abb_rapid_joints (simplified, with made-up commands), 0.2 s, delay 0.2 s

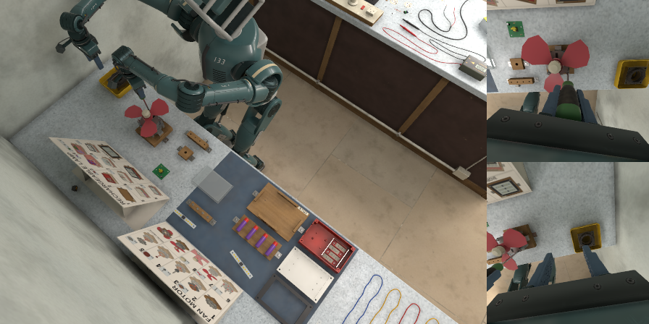R joints 123 56 -107 91 -72 100 24, 469 -325 290, 0 1 -100, 17 -98 -1, 56. L joints 116 -7 -99 75 118 -86 74, 402 -116 251, 0 0 -100, -9 -100 0, 29. Torso joints 367. Base. Camera 599 780 1422, -25 -31 -92, -77 64 0
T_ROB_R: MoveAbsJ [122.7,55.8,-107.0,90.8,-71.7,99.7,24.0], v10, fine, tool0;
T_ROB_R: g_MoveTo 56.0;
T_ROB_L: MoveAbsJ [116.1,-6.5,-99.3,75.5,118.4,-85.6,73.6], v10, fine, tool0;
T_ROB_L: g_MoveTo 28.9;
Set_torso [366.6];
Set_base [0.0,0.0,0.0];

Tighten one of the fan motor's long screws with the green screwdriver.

T_ROB_L: MoveAbsJ [121.9,-7.5,-106.3,75.9,126.4,-80.6,125.7], v150, fine, tool0;
T_ROB_L: g_MoveTo 1.0;
Set_base [0.0,0.1,0.0];
